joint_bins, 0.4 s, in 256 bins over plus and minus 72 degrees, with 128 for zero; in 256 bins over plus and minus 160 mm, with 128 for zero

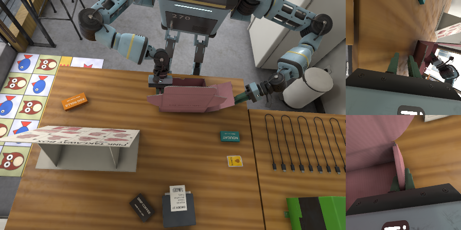R joints 119 31 -109 120 39 -72 93, 518 -85 30, 59 10 -80, 17 -99 0, 9. L joints 100 82 -94 113 -46 34 -172, 453 291 37, 30 -75 -59, 9 -59 80, 25. Torso joints 357. Base. Camera 984 -17 889, -42 1 -91, -15 99 8

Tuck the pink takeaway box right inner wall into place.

128 128 128 128 128 128 128 17 128 128 128 128 128 128 128 57 128 128 128 128
